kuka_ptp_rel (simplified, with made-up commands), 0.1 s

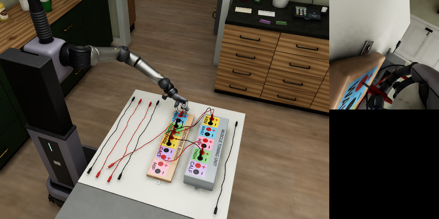R joints 70 14 -61 73 7 -19 30, 213 -655 54, -83 -33 -45, 40 -91 -7, 2, tips 16 29 90, 18 47 91, 5 39 52, -8 36 47. Torso joints 825. Base. Camera -890 -952 1185, 68 25 -69, 35 -94 1

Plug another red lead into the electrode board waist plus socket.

GRIP(0.0)
